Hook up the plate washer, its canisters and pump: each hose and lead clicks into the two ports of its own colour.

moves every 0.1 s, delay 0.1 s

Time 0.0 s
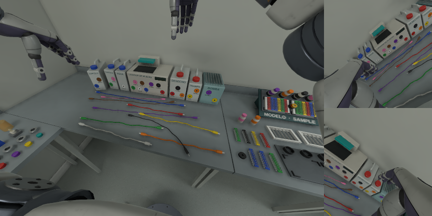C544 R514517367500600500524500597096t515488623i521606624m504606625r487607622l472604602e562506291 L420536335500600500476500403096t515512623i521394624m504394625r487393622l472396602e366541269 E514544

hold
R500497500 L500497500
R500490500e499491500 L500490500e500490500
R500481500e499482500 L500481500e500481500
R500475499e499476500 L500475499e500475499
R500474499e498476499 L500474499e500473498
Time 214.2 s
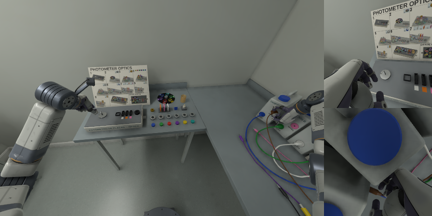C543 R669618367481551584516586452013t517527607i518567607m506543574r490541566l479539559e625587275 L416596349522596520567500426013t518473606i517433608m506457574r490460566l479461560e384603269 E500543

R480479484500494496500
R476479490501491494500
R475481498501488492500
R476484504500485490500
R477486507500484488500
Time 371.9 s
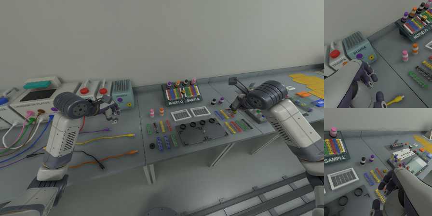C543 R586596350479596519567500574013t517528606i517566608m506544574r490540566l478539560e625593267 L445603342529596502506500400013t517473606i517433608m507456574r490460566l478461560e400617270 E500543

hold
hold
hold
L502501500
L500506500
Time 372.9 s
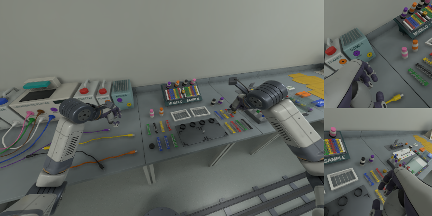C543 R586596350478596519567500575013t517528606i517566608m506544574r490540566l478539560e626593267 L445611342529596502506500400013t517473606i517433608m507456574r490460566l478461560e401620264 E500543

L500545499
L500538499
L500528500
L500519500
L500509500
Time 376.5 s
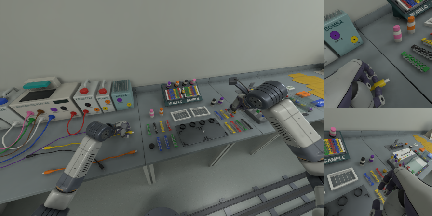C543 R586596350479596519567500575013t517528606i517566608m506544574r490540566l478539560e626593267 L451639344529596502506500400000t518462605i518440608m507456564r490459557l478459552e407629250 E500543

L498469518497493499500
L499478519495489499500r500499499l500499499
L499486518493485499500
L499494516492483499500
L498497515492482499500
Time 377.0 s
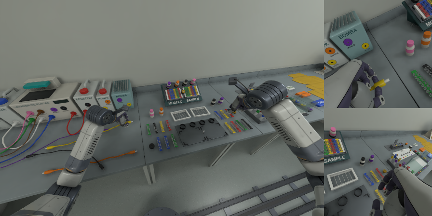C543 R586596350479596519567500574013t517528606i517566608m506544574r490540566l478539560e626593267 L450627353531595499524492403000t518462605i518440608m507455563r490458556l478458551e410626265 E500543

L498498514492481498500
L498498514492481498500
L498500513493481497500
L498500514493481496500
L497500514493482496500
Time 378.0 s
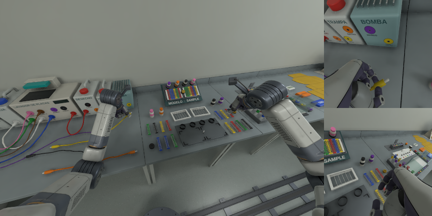C543 R586596350479596519567500575013t517528606i517566608m506544574r490540566l478539560e626593267 L448626367545589499572463442000t518462605i518440608m507455563r490458556l478458551e427621284 E500543

L497501513495482494500e495489512
L497502512496482493500e500491511
L497503512496481493500e501492509
L498504512497481493500e500493508
L498505511497481492500e502495506
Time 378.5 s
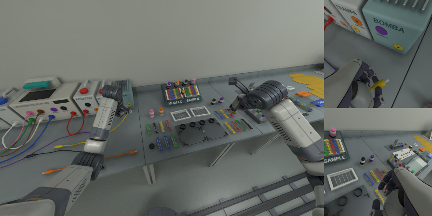C543 R586596350479596519567500575013t517528606i517566608m506544574r490540566l478539560e626593267 L447627373554584509582450471000t518462605i518440608m507455563r490458556l478458551e427616290 E500543

L498506511498482492500e500496505
L498507510498482492500e499497503
L497509508499481492500e500499500
L498511506499481491500e498501497
L499512505500482492500e499504496
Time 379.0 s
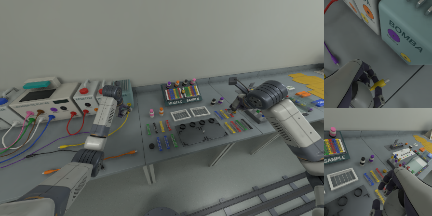C543 R586596350479596519567500575013t517528606i517566608m506544574r490540566l478539560e626593267 L447631379560576525579438499000t518462605i518440608m507455563r490458556l478458551e427614292 E500543

L499511504500484493500e501506495
L499510503501486494500e500505495
L499507502501489495500e496503495
L499505500500493497500e495501497
Le497500499
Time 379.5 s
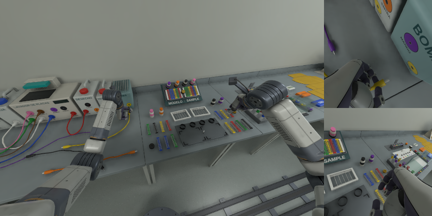C543 R586596350478596519567500575013t517528606i517566608m506544574r490540566l478539560e626593267 L446635381560569540569430517000t518462605i518440608m507455563r490458556l478458551e426616290 E500543

L500501500
Lt504474480i507529475r500499500
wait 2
L499500505
L497499511500501499500
L495499520500502499500
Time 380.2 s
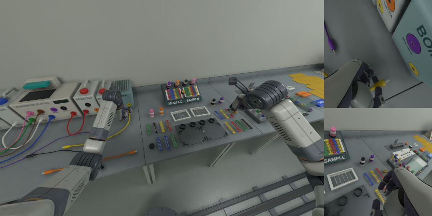C543 R586596350479596519567500575013t517528606i517566608m506544574r490540566l478539560e626593267 L446636382560569541569430518000t518462605i518440607m507455563r490457556l478458551e426616290 E500543

L494498526499502499500
L494499527499502500500
L495499525499502500500
L496499519
L497499513499499500500
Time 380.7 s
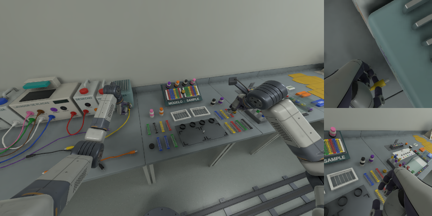C543 R586596350479596519567500575013t517528606i517566608m506544574r490540566l478539560e626593267 L443635393562569537568429516000t518462605i518440607m507455563r490457556l478458551e427607299 E500543

L498500508
L499499506
L499499504500499500500
hold
L499500503
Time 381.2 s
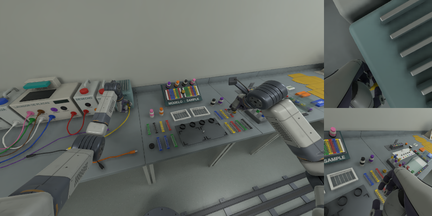C543 R586596350478596519567500575013t517528606i517566608m506544574r490540566l478539560e626593268 L443635397562569537568429518000t517462605i518440607m507455563r490457556l478458551e428602303 E500543

hold
hold
L499500504499500504500
L499500506497499511500
L499499507495498516500
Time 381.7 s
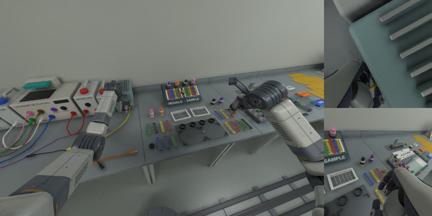C543 R586596350479596519567500575013t517528606i517566608m506544574r490540566l478539560e626593268 L443635397561570537569430519000t517462605i518440608m507455563r490457556l478458551e429602303 E500543

L500499507493497518500
L501499507493497519500t506475481
L501499506493496519500
L500499506496497511500
L499500506500498497500
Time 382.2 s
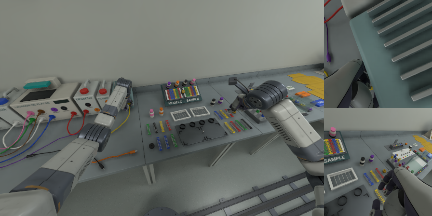C543 R586596350479596519567500574013t517528606i517566608m506544574r490540566l478539560e626593268 L442636399536588530585456529000t516462605i518440607m507455563r490457556l478458551e436593310 E500543

L497500506503500486500
L497500506505500482500
L497500506506500481500
L497500506506500481500
L497499506
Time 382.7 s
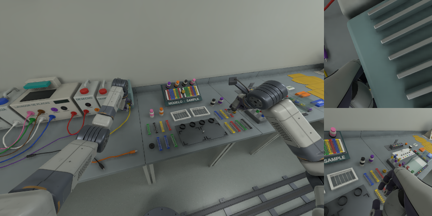C543 R586595350478596519567500575013t517528606i517566608m506544574r490540566l478539560e626593268 L442636399550579534575440529000t516462605i518439607m507455563r490457556l478458551e433596309 E500543

L498499507500500502500
L499499507497500513500
L499500507495500518500t506474479i507529477
L499500507495501519500
L499500506495501520500
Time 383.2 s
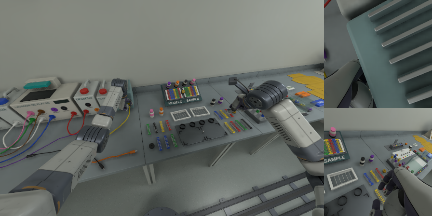C543 R586596350478596519567500575013t517528606i517566608m506544574r490540566l478539560e625593268 L442636400547582534577444529000t516462605i518439607m507455563r490457556l478458551e434595309 E500543

L499500506497500512500
L499500505501500497500
L498500505504500486500
L497500505505500482500
L497499505505500481500
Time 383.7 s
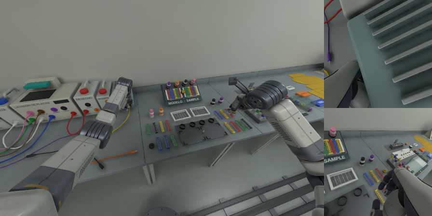C543 R586596350478596519567500575013t517528606i517566608m506544574r490540566l478539560e625593268 L442636400540586531582451530000t515461605i518439607m507455563r490457556l478458551e436592311 E500543

L497500506506501481500
hold
L498499506500500502500
L499500507497500513500
L499500507496500518500
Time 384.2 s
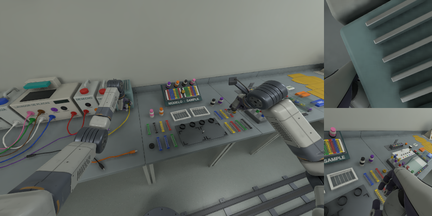C543 R586595350478596519567500575013t517528606i517566608m506544574r490540566l478539560e626593268 L442635400556575536570434527000t515461605i518439607m507455563r490457556l478458551e432596309 E500543

L499500507495500519500
L499500507495500519500
L498500507
L497500507501501498500
L497500506504501487500
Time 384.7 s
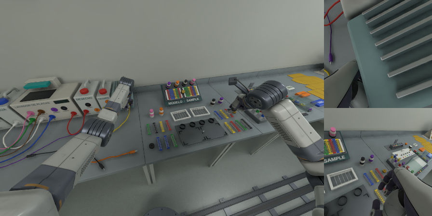C543 R586596350478596519567500574013t517528606i517566608m506544574r490540566l478539560e625593268 L441636401533590529585459532000t514461604i518438607m507455563r490457556l478458551e438589313 E500543

L496500506505500482500
L496500506506500481500
L496500506506500481500
L496500506505501485500
hold
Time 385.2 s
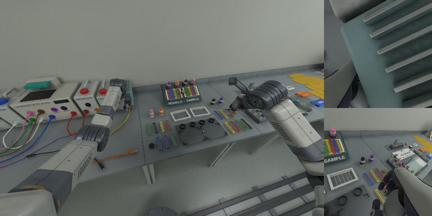C543 R586596350478596519567500575013t517528606i517566608m506544574r490540566l478539560e625593268 L442635401555575536571435528000t514461604i518438607m507455563r490457556l478458551e433595309 E500543

L497500507501500497500
hold
hold
L498500507499501507500
L498500508498501512500
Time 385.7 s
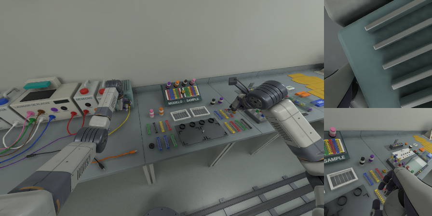C543 R586596351478596519567500575013t517528606i517566608m506544574r490540566l478539560e625593268 L442635401560571537566430527000t514461604i518438607m507455563r490457556l478458551e431596308 E500543

L497500508500501504500
L496500507502500493500
L496500507501500497500
L497500507499500507500
L497500507500501503500
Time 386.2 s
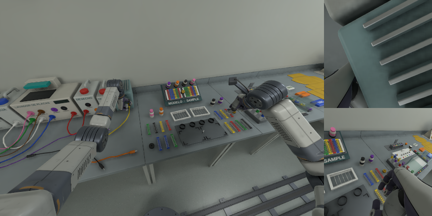C543 R586595351478596519567500575013t517528606i517566608m506544574r490540566l478539560e626593268 L442635401558573536568432528000t513461604i518438607m507455563r490457556l478458551e432595309 E500543

L497500506503501492500
L498500502504500490500
L499499497
L500499496
hold
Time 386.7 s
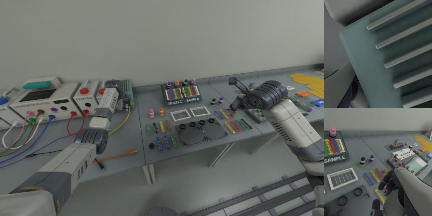C543 R586596350479596519567500575013t517528606i517566608m506544574r490540566l478539560e626593268 L442635400560570538566429526000t515461604i518438607m507455563r490457556l478458551e432598306 E500543

hold
hold
hold
L500499499
hold
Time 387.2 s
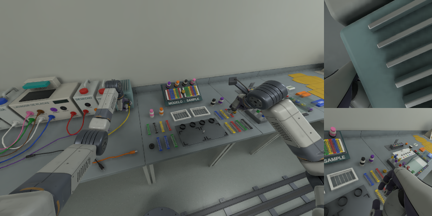C543 R586596350479596519567500575013t517528606i517566608m506544574r490540566l478539560e626593267 L442635399561570537566429526000t516461604i518438607m507455563r490457556l478458551e432598306 E500543

hold
hold
L500500500
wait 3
Lt504481487i504523486
L499499499t501494497i501508497
L499499498t500501500i500499500
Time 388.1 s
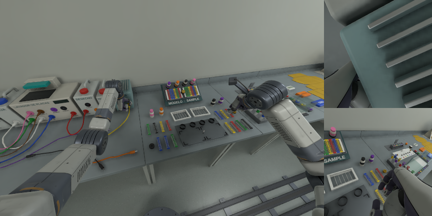C543 R586596350479596519567500575013t517528606i517566608m506544574r490540566l478539560e626593267 L442635400561570537566429526000t516461604i518439607m507455563r490457556l478458551e432598306 E500543

Lt500503500i499497500
Lt500506499i499495499m500500501
Lt501511501i499493500m500501505r500501502l500500503
Lm500502507r500502506l500501504
Lt502505501i500500501m500502508r500502504l501503506
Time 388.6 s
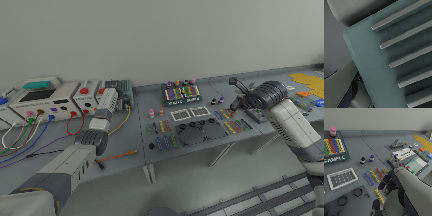C543 R586596350478596519567500575013t517528606i517566608m506544574r490540566l478539560e626593267 L442635399561570537566429526008t516468605i517433607m507455564r490457556l478458551e431599306 E500543

Lm500500506r500502506l500502503
Lt501499500i500503500m500499504r500501505l500500502
Ll500500502
hold
L500499499m500500501r500500501
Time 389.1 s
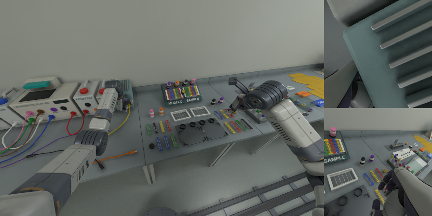C543 R586596350479596519567500575013t517528606i517566608m506544574r490540566l478539560e626593267 L442635399561570538566429526013t517473606i517433608m507456573r490460565l478460557e431599306 E500543

L498496497500501500500l501500501
L496492493500502500500e490503496
L494488489500504502500e484503495
L494485485499507504500l500501501
L496483484500511505500
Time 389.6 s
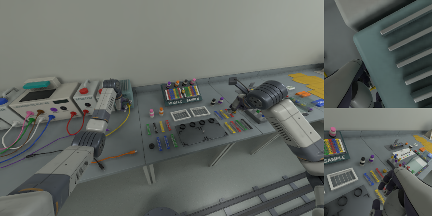C543 R586596350478596519567500575013t517528606i517566608m506544574r490540566l478539560e626593267 L441632396561571536567430524012t517472606i517433608m507456574r490460566l479460559e428600304 E500543

L499483484500514506500
L500486486500516507500
L502487487501517508500
L502489487501518508500
L501489487502518508500
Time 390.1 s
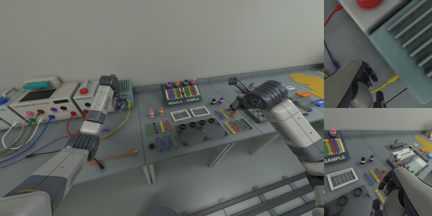C543 R586596350478596519567500575013t517528606i517566608m506544574r490540566l478539560e626593267 L440625388559578522578438506012t517472606i517433608m507456574r490460566l479461560e423601302 E500543

L499490487502518508500
L497492486503518508500
L494493486503518508500
L492494486504518508500
L491495487504518507500
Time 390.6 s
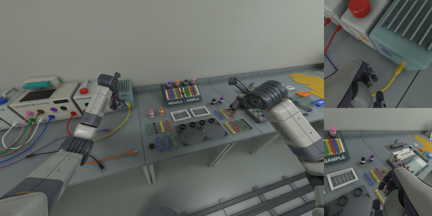C543 R586596350478596519567500575013t517528606i517566608m506544574r490540566l478539560e626593267 L439620381552585508584451478012t517472606i517433608m507456574r490460566l479461560e417603298 E500543

L491497487504518507500
L489497488505518506500e476501485
L488498488506518506500
L487499488506518506500
L487500488506518506500
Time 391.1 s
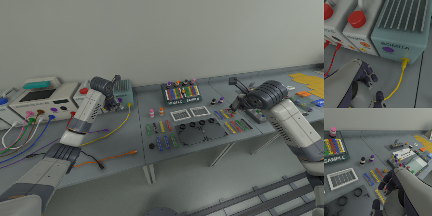C543 R586596350478596519567500575013t517528606i517566608m506544574r490540566l478539560e626593267 L433619374542591500578464448012t517472606i517433608m507456574r490460566l479461560e406604291 E500543

L486500489507518505500
L486500489507518504500
L486500489507518504500
L486500489507518504500
L486500489508518503500
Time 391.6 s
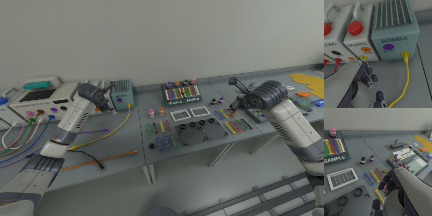C543 R586596350478596519567500575013t517528606i517566608m506544574r490540566l478539560e626593267 L426619368534594499560478423012t517472606i517433608m507456574r490460566l479461560e395605281 E500543

L486500489508517502500
L485500488508517502500
L485501487508517502500
L481503485508516501500
L478506483507514500500
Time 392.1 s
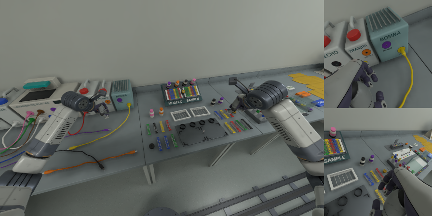C543 R586596350478596519567500575013t517528606i517566608m506544574r490540566l478539560e626593267 L419619363529596503534492406012t517472606i517433608m507456574r490460566l479461560e384604267 E500543

L476513482505510500500
L477521482503507500500
L481527485
L486528489
L492525494500500500500
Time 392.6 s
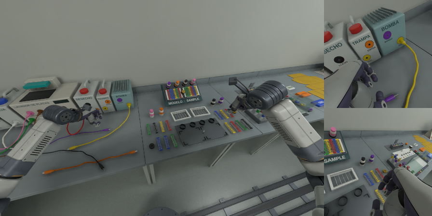C543 R586596350478596519567500575013t517528606i517566608m506544574r490540566l478539560e626593267 L408626354529595505518500402012t517472606i517433608m507456574r490460566l479461560e376602250 E500543

L497518498
L500510500
hold
hold
hold
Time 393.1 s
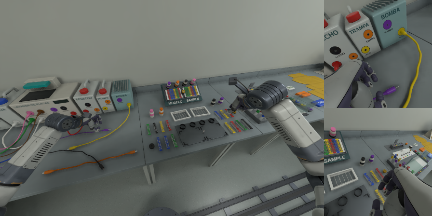C543 R586596350479596519567500575013t517528606i517566608m506544574r490540566l478539560e626593267 L406634353529595505518500402012t517472606i517433608m507456574r490460566l479461560e376603247 E500543

L502503500t500497501i500502500
L505508500t500492498i501508497m500500499r500500499l500500499
L509516500500499501500t500496500i501504500m499500500r500500501l501500500
L510520500t501491496i502509496m500500499r500500499l500500499
L509520500500499500500t500501501i500499501m500500501r500500501l500500501
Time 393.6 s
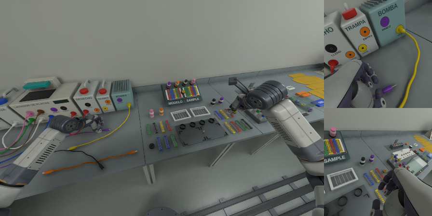C543 R586596350479596519567500575013t517528606i517566608m506544574r490540566l478539560e626593267 L409639353529596506519500402004t517467605i518439607m506456574r490460566l479461559e378605247 E500543

L506518499t501496498i501507497m500500499r500500499l500500499
L503514499t500505502i499496502m500500501r500500501l500500501
L500508500i499497502
L500505500t499504502i499495503
hold
